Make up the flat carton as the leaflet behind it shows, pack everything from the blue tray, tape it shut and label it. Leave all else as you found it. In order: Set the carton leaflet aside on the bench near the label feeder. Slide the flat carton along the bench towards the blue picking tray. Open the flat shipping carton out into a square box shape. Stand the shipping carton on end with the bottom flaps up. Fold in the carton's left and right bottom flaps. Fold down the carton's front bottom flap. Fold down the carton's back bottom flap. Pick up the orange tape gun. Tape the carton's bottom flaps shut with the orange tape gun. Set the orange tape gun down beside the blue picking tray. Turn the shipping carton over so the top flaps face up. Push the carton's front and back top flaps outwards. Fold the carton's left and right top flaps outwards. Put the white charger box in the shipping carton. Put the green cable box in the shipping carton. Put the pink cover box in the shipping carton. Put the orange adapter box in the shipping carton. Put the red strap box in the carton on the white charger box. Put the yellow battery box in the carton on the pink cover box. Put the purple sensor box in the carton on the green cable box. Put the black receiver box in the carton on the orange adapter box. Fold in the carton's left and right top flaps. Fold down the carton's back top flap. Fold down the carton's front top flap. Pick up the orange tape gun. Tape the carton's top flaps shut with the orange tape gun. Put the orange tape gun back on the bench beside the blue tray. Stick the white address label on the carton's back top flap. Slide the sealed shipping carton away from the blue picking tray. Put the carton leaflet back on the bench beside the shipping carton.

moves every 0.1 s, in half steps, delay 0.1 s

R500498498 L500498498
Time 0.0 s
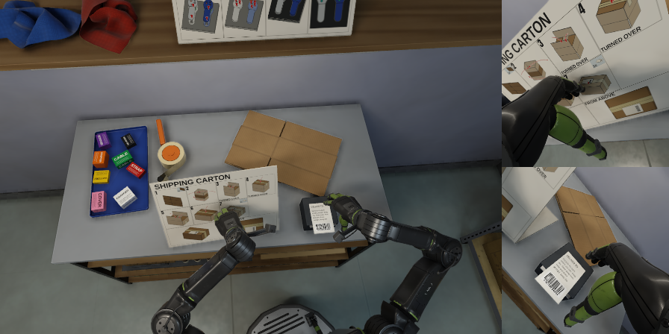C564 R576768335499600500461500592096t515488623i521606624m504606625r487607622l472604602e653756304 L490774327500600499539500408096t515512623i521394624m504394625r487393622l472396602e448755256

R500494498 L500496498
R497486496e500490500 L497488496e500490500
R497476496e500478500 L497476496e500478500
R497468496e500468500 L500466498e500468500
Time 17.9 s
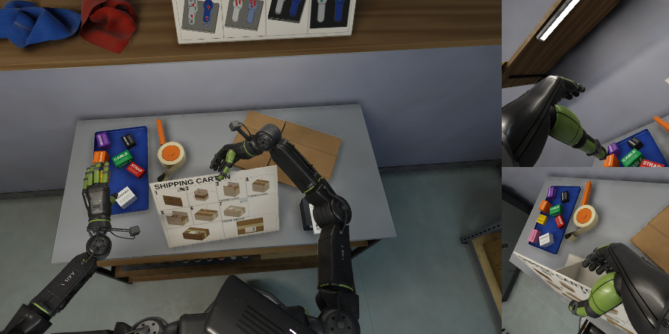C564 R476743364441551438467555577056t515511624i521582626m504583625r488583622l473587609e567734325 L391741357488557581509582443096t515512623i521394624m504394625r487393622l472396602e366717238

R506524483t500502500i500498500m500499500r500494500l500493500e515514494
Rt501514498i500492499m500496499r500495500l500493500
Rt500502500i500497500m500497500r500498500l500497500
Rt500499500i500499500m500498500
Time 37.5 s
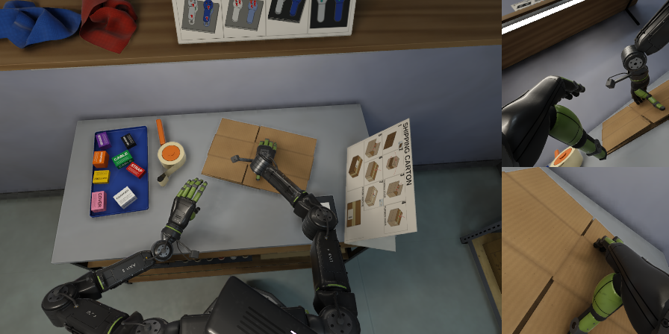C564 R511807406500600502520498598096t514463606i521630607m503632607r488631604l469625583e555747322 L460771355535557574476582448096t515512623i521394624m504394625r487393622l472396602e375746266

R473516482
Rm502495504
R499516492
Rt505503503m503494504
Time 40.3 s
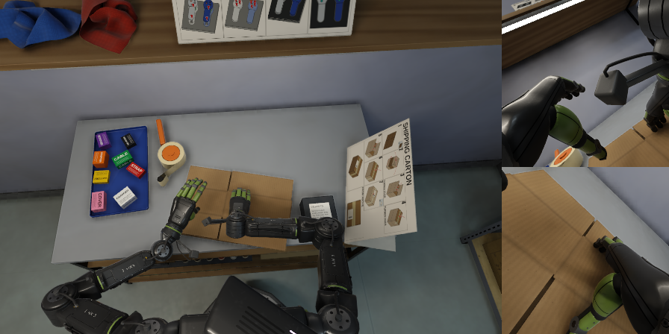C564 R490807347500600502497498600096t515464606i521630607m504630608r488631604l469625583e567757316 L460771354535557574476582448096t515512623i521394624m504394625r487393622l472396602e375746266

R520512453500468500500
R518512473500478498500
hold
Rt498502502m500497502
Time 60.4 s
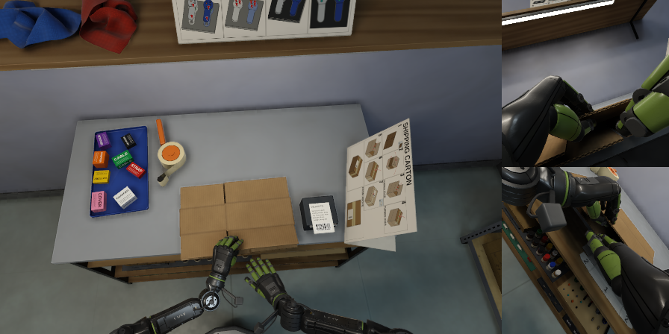C564 R515807282496600506450493586029t554604574i527644597m505653602r483644597l460623585e601742236 L494799322546547575503584446000t516467624i522455624m504453623r487453622l473451609e406781238

hold
R496500503t501500500
R482502527e482506529
R467506553
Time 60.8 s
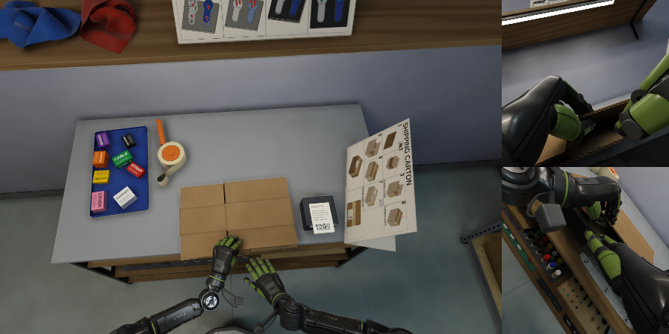C564 R513807286496600506450493586030t557603574i527644597m505653602r483644597l460623585e599742238 L494799321546547575503584446000t516467624i522455624m505453622r487453622l473451609e406781238

R470506559498502498500t497501500
R478504548495502497500t496501500
R485504534t497501500
R488510526500500498500t502499500
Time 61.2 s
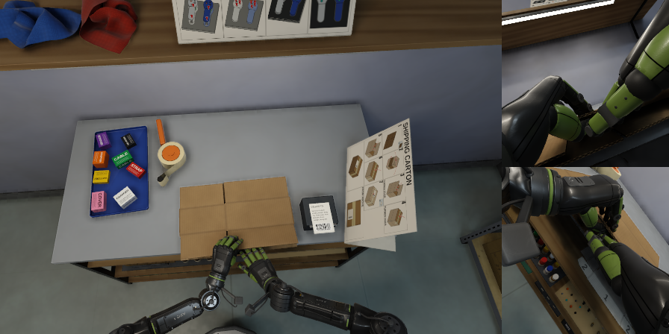C564 R509810296498600503451496587029t553605574i527644597m505653602r483643599l460623585e593745246 L494799322546547576503584446000t516467624i523454624m505453622r488453622l473451609e406781238

R492520515t502499500
R495526505r499502498 Li496514493m500506497r501506497
R496520499
hold
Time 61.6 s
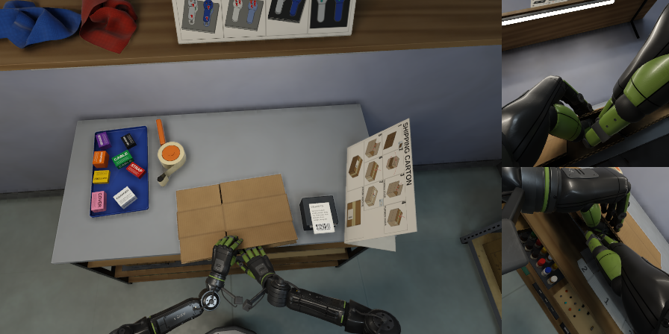C564 R508813297497600506451494587031t555604574i527644597m504655599r482645597l460623585e591748247 L493799322545547576503584446000t516467624i522454624m505453622r487453622l473451609e406781238

Rm500498503
Rm500497503r500500501 Li497513494r502506497
Rm500497504 L499494494
Rm500497503 L497474494
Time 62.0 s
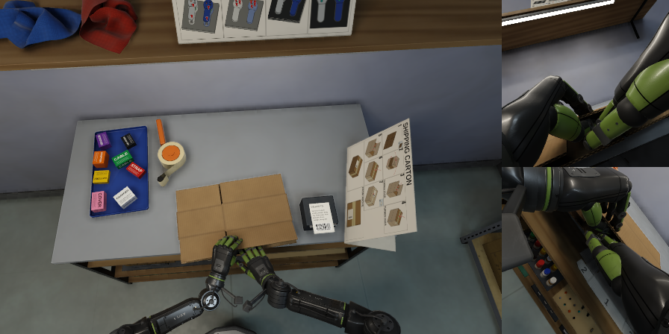C564 R508813298497600506451493587031t555604574i527644597m504655600r482646597l460623585e591748247 L493799322545547576503584446000t516467624i522454624m506453622r487453622l473451609e406781238

R499510496m500496505 L493454493
L489440492
Rm499495506r500497503 L480432491
L470424490e457478508
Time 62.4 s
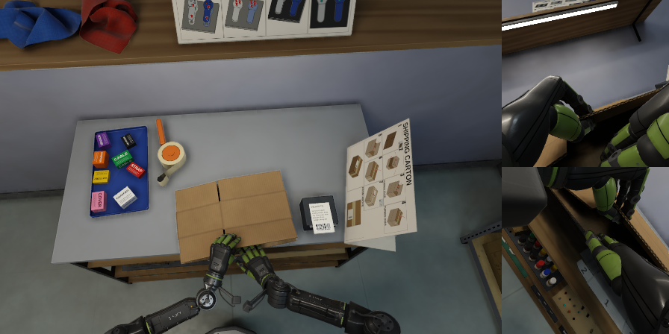C564 R507813298496600507450492587031t555604574i527644596m505655600r483645598l460623585e591748247 L490786321545547576503584446000t516467624i522455624m506453622r488453621l473451609e401779238

Rm499494506r500498502 L460418490e449470511
R501510496m499494507r500500499l500500499 L448418487e442466506
Rl499499501 L437420487e436464501
Rm499495506l498498502 L425422486e426458492
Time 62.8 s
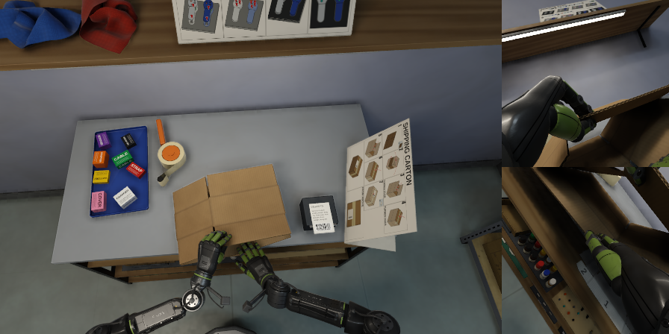C564 R507813298497600508449492586030t555604574i527644597m505654601r483644597l463627580e591749247 L479769319546547576503584446000t516468624i522455624m506454622r488454621l473451609e389772240

Rm499494506l497496505 L415428484t503476491r501504498e419452483
Rl497495507 L405442483e413450470
Rl496494508 L397458484e413452456
Rl494493509 L393470485e415450441
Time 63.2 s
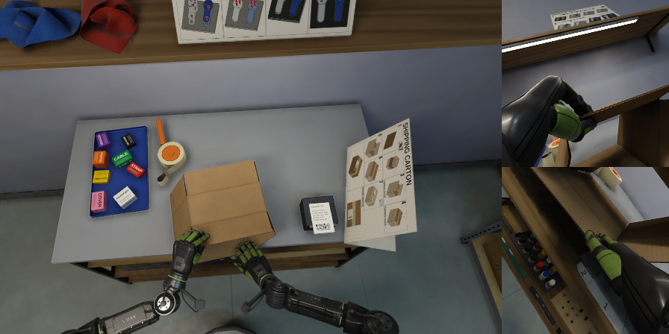C564 R506812298497600509448491585029t555604574i527644597m505652603r483645597l467629578e591749248 L462759316546547575503584446000t517468624i522455624m505454622r488454621l473451609e372762234

Rl492492510 L391480485e419450431
Rl492491510 L389498487e428454421
Rl493492508 L391516487e442462417
Rm498495506l492493506 L397532486e454470420
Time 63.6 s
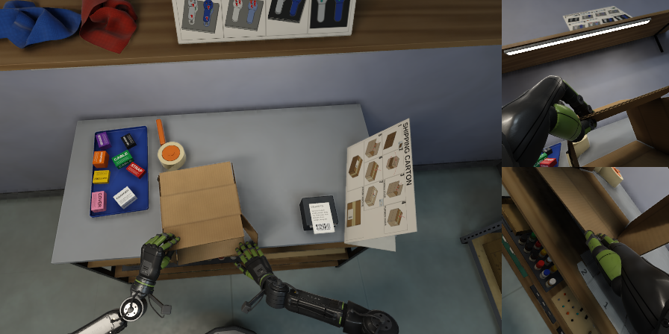C564 R506813298498600507449493586031t555604574i527644597m504655600r483645597l461621587e591748248 L436758312546546576503584447000t516468624i522455624m506454622r488453621l473451609e357753218

Rl493494504 L403544488e468478430
Rl495495503 L411552488498500498500e477482439
Rm500492509l499501499 L428552490e486486456
Rm500491510l504504497 L484518498
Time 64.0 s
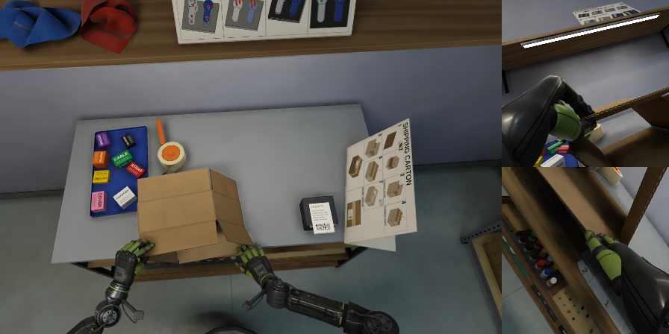C564 R507813298497600506450493586032t555604574i526644596m503656598r484645597l455616590e591748247 L420766310546546576503585447000t516468624i522455624m506453622r488453621l473451609e351748205

Rm500491511r497500501l505505497 L544478508
Rm501490511l503505496 L579458513
L585460512
Ri501498501m501491510r498501499 L589470512e529520565
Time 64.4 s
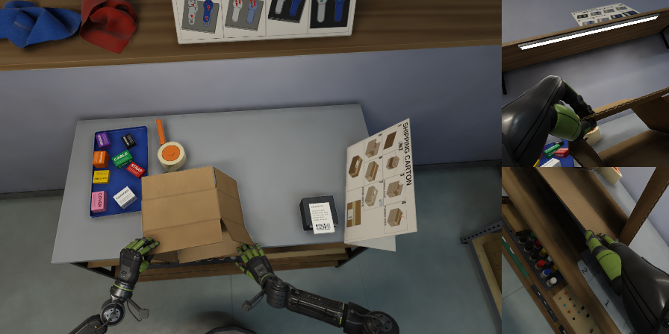C564 R507813298497600506450493586031t555604574i527644596m504656599r482644599l460623585e591748247 L434759313545547576503584446000t516468624i522455624m506454622r488453621l473451609e354752213

Rm500490511r499500500 L589478512e536522570
Ri500498501m500489512r499499501l500500499 L591488511e546530568
Ri500498502r500498502 L590496509e553536563
Rm499488512r500499500l501500500 L588504510e561536558
